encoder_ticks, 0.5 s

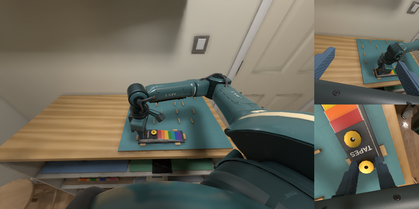R joints 78 42 -84 119 -99 93 -154, 381 -134 60, 0 0 -100, -78 63 0, 31. L joints 76 47 -13 136 -88 91 38, 344 134 422, 63 -66 -41, -72 -70 3, 110. Torso joints 378. Base. Head -31 40. Camera 102 -44 466, 66 -39 -64, -51 -86 0
2940,2521,1095,3399,927,3105,291,31,2918,2585,1904,3597,1044,3082,2479,110,378,0,0,2048,1698,2503

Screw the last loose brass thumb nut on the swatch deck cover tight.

2935,2523,1102,3400,923,3108,408,9,2918,2585,1904,3598,1044,3082,2479,110,378,0,0,2048,1700,2503
